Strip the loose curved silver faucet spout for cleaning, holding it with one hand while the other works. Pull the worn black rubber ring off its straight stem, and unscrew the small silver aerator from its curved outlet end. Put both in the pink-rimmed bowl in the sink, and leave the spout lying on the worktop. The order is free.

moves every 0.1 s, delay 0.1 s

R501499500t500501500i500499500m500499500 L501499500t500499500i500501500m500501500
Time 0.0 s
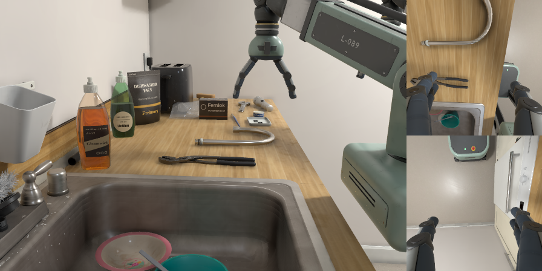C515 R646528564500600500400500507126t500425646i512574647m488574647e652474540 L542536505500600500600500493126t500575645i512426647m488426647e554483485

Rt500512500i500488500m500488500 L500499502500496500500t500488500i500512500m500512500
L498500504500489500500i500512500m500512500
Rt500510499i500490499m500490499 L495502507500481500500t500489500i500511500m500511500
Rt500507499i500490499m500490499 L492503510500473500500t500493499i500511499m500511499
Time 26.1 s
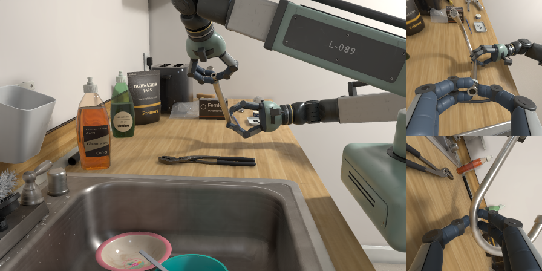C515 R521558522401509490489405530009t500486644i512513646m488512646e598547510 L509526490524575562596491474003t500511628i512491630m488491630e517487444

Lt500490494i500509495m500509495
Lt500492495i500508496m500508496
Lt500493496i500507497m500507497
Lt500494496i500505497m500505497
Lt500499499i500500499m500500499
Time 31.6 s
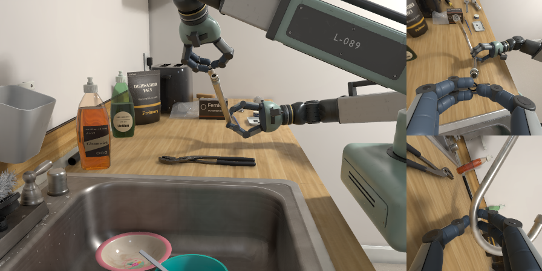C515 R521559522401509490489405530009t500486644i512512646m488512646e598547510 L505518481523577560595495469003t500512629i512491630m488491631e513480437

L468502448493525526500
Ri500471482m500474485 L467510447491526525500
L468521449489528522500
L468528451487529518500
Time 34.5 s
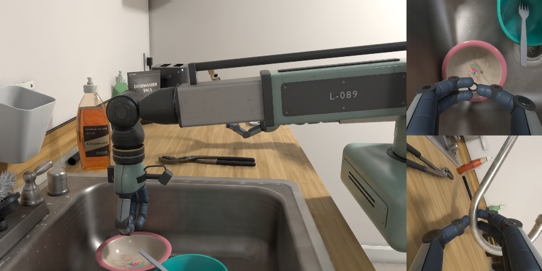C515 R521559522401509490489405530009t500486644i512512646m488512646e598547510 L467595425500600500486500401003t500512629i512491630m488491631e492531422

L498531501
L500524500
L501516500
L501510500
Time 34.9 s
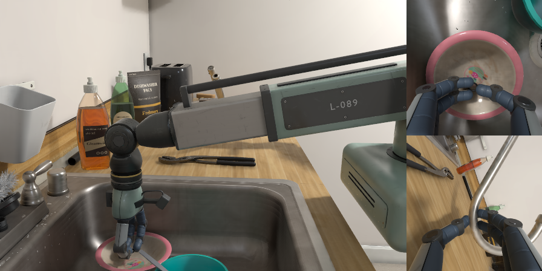C515 R521559522401509490489405530009t500486644i512512646m488512646e598547510 L465607425500600500486500401003t500512629i512491630m488491631e490541423

L501505500t500501499i500498499m500499499
Lt500507501i500492500m500492500
Lt500511501i500488500m500488500
Li500488501m500488501
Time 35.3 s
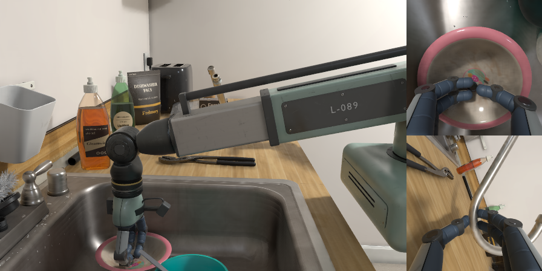C515 R521559522401509490489405530009t500486644i512512646m488512646e598547510 L465610425500600499486499401007t500513628i512489630m488489630e490543423

Lt500506500i500490500m500491500
Li500493500m500494500
Lm500496500
Lt500505500i500493500m500493499
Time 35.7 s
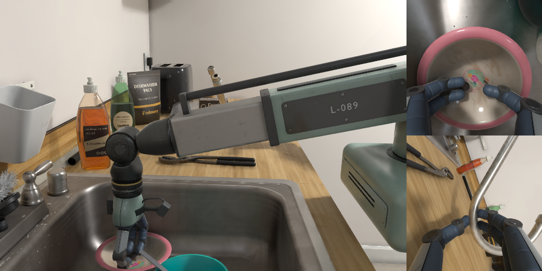C515 R521559522401509490489405530009t500486644i512512646m488512646e598547510 L465610425500600499486499401029t500523629i512477630m488477631e490543423

L500494500t500506500i500492500m500492499
L500490500i500493500m500493499
L501486500t500505501
L501486500t500508502i500497502m500492502
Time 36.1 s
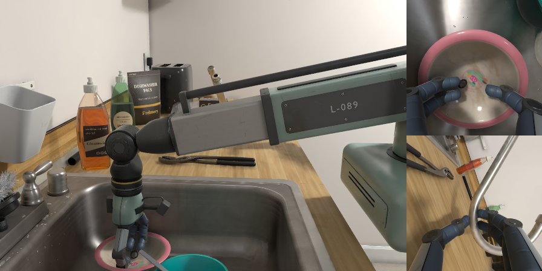C515 R521559522401509490489405530009t500486644i512512646m488512646e598547510 L465609425500600499486499401040t500527629i512469630m488470630e490542423

L501488501t500509505i500496505m500494506
Lt500507505i500497505m500497506
L501495501
L501496500
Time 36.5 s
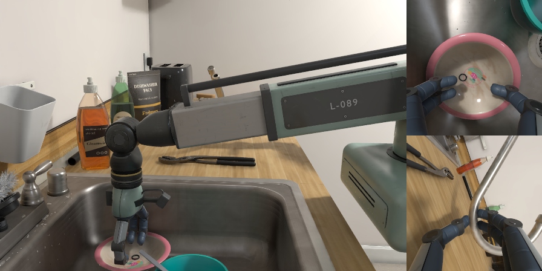C515 R521559522401509490489405530009t500486644i512512646m488512646e598547510 L465605425500600499486499401056t500536633i512464635m488462634e490539423

L501496500
L501496500
hold
hold
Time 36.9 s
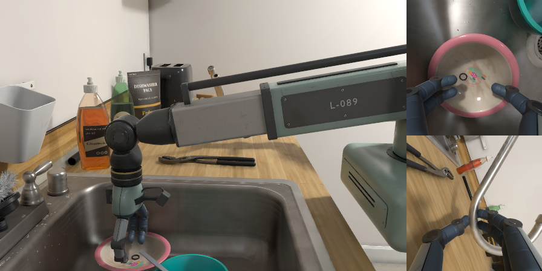C515 R521559522401509490489405530009t500486644i512512646m488512646e598547510 L465605425500600499486499401056t500537635i512464636m488464636e490539423

hold
L501484500501501499500t500497498i500506495m500506495
L500469500501502499500t500494498i500502500m500502500
L500450500t500488496i500508499m500508499
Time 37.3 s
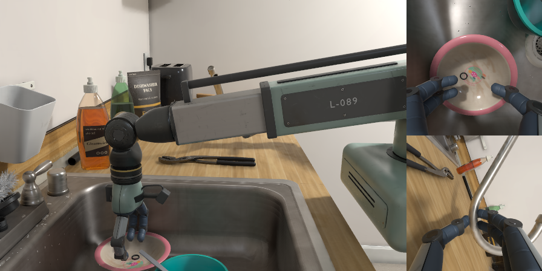C515 R521559522401509490489405530009t500486644i512512646m488512646e598547510 L465602425501600500486500401052t500536634i512467633m488467634e490538423

L501438500502503500500t500491496i500504497m500504497
L501430500502503500500i500503498m500503498
L501428500502503499500t500498500i500504498m500504498
L501428501502504499500t500499500i500504499m500504499
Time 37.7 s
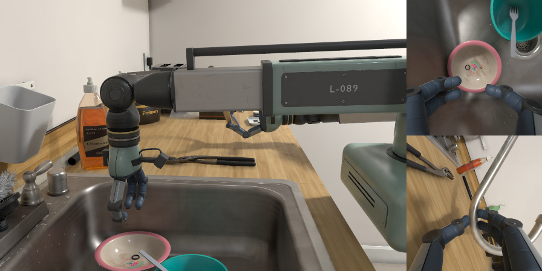C515 R521559522401509490489405530009t500486644i512512646m488512646e598547510 L465582425501600502483502402037t500526630i512472632m488471632e490522422

L502429503502505499500
L503432508503507500500t500500499
L505436515505510500500
L507442523506514501500
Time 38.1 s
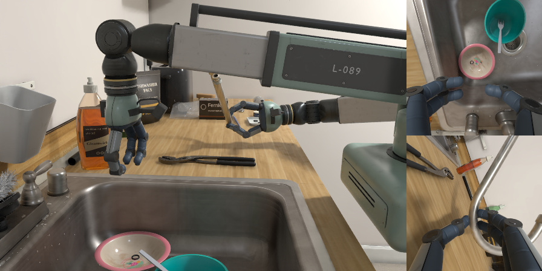C515 R521559522401509490489405530009t500486644i512512646m488512646e598547510 L466559427501600505477505403033t500525630i512475631m488475631e490503421

L509447530508518502500
L511453539509522502500
L513457546510525502500
L515461553512528503500
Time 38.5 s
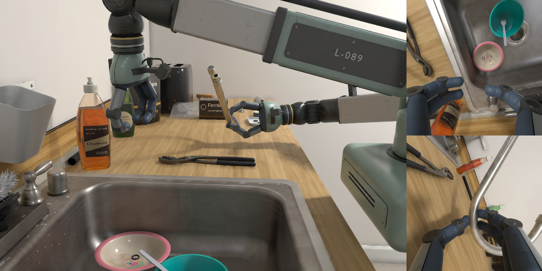C515 R521559522401509490489405530009t500486644i512512646m488512646e598547510 L468541437502599513456513411033t500525629i512475631m488475631e491488425

L516464557513530503500
L517466560513532504500
L517467561513532504500
L517468561514532504500
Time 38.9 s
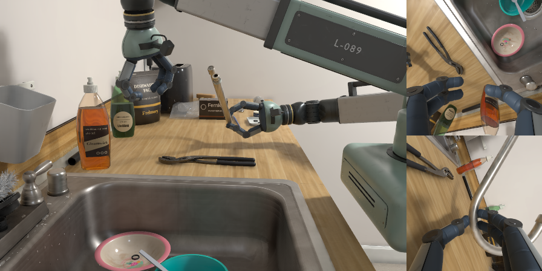C515 R521559522401509490489405530009t500486644i512512646m488511646e598547510 L473529457505596526428521434033t500525629i512475631m488475631e494479434

L517468561514532504500
L519471562514531505500
L520474563515531506500
L523480563516529508500
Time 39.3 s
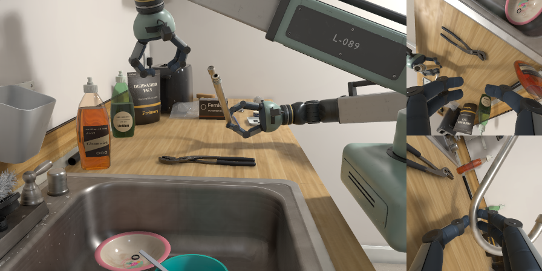C515 R521559522401509490489405530009t500486644i512512646m488511646e598547510 L479519478512592538408525469033t500525629i512475631m488475631e494473446

L524485563516528509500
L525489564517527510500
L526491564517527511500
L526494563517525511500
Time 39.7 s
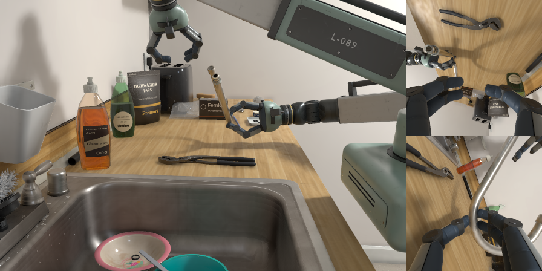C515 R521559522401509490489405530009t500486644i512512646m488511646e598547510 L487514500517585549402517505033t500525629i512475631m488475631e497471458

L527496559515522510500
L526499553513519509500
L526502546511515508500
L526506540509512506500
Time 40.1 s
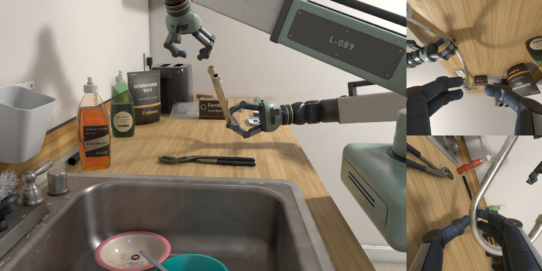C515 R521559522401509490489405530009t500486644i512512646m488511646e598547510 L495514520521579558405502532033t500525629i512475631m488475631e502473471

L525508535507510505500
L521507529506507504500
L517505522504505504500
L511503513
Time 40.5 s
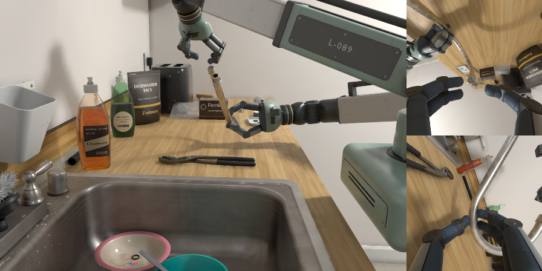C515 R521559523401509490489405530009t500486644i512512646m488511646e598547510 L503516531524575562410494542033t500525629i512475631m488475631e507478479

hold
hold
hold
L505504505501501501500t500501500
L508510511501502502500t500497499i500504499m500504499
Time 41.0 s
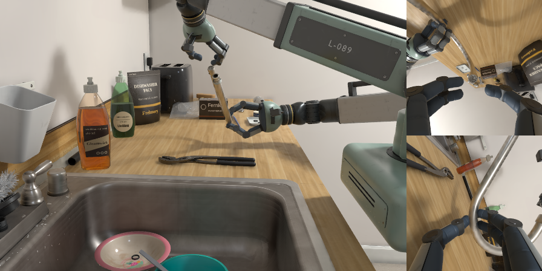C515 R521559522401509490489405530009t500486644i512512646m488511646e598547510 L504517534523575562410492543033t500525629i512475631m488475631e509479481

L510514515501503502500t500496501i500504500
L509514515501502502500t500493497i500507497m500507497
L507513513t500499500i500501500m500502500
L506512511t500496498i500505499m500505499
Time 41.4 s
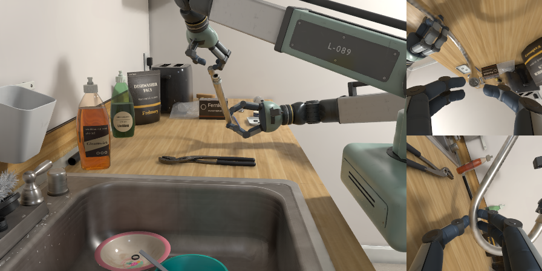C515 R521559523401509490489405530009t500486644i512512646m488511646e598547510 L507521538524574563412490546025t500522629i512479630m488479630e511483485

Lt500499502i500503502m500503502
Rt500529484i500472484m500474485 L503503503t500498501i500504501m500504501
Lt500497501i500504501m500504501
Lt500496500i500505500m500505500
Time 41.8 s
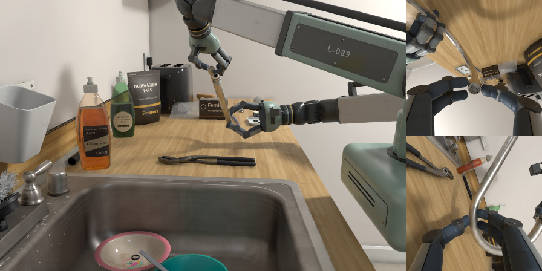C515 R521559523401509490489405530009t500486644i512512646m488511646e598547510 L508525541523574563412489546019t500519629i512483631m488483631e512485487

Lt500501500i500505500m500505500
Li500500499m500505500
Lm500505500
Li500499499m500505500
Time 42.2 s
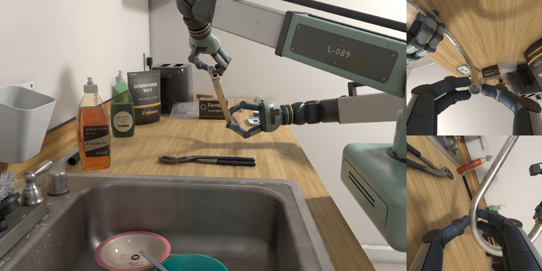C515 R521559523401509490489405530009t500486644i512512646m488511646e598547510 L508525541523574563412489546015t500519630i512486631m488488631e513486487

Lm500505500
Lt500496499i500502499m500502499
Lt500487494i500509496m500508495
Lt500484492i500512494m500509493
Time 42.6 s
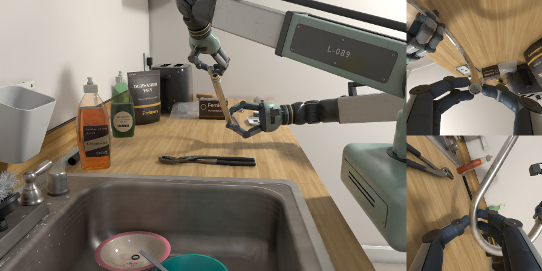C515 R521559522401509490488405530009t500486644i512512646m488511646e598547510 L508525541523574563412489546013t500519629i512485630m488493631e513486487

Lt500484491i500514493m500510493
L501499500499497498500t500484490i500515492m500509494
L501499500495482485500t500483489i500517491m500510494
L501498500489464469500t500482488i500519490
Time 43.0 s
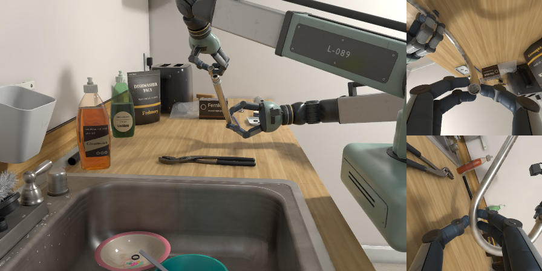C515 R521559522401509490488405530009t500486644i512512646m488511646e598548510 L508525541523574563411489545008t500516629i512485631m488497628e512485487

L502498500485450458500t500480486i500521488m500508496
L502499500483444453500t500478484i500524485
L502499500482443452500t500478483i500526482m500504499
L502499499483445454500t500483488i500521487m500502499
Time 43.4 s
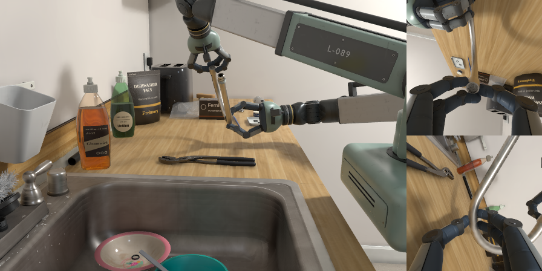C515 R521559522401509490488405530009t500485644i512512645m488511646e598548510 L508524541523574563405531498003t500514629i512483632m488504625e512485487

L501499499488461467500t500495496i500509496m500501499
L501499499493478482500t500502500i500500499m500499500
L501498500t500504500i500497500m500497500
Lt500506500i500495500m500494500
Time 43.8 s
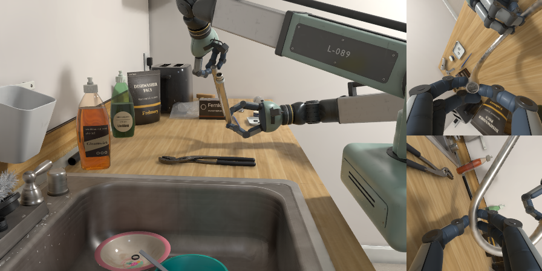C515 R521559523401509490489405530009t500485644i512512645m488511645e598547510 L508525541523574563438561450004t500514629i512483632m488504625e513485487

L501498500500500500500t500511501i500491499m500480502
Lt500506500m500474504
Li500499499m500482504
Lt500499500i500504499m500491503
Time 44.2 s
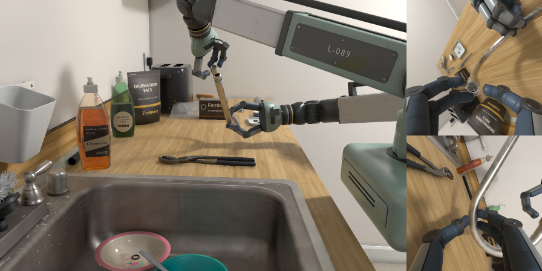C515 R521559523401509490489405530009t500485644i512512645m488511645e598547510 L508524541523574563440562449025t500523630i512475632m488488627e512485487

Lm500498502
hold
hold
hold
L504498499500499499500t500489500i500511500m500511500
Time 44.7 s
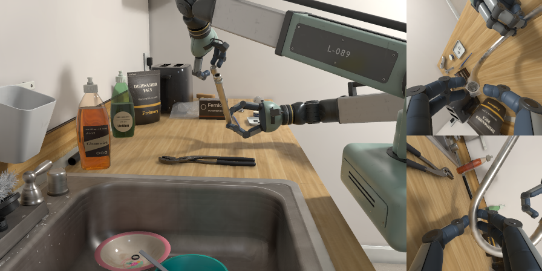C515 R521559523401509490489405530009t500485644i512512645m488511645e598547510 L508524541523574563440562449026t500522630i512478631m488479630e512485487

L507498498499497498500t500498499i500502499m500502499
L507498498499496497500t500498500i500504500m500504500
L505498499499495496500t500503500m500505500
L502499500499495496500t500502500i500501500m500504500
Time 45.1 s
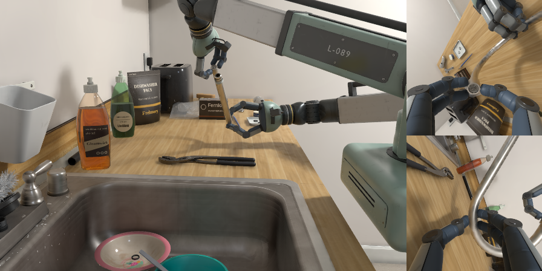C515 R521559522401509490489405530009t500485645i512512645m488511645e598547510 L509524540523574563443562447018t500518629i512483630m488483630e514485486

L501499500498493494500i500499500m500505500
L501499500494479483500t500495498i500504499m500502499
L502498499490463470500t500494500i500505500m500502500
L502498499486451459500
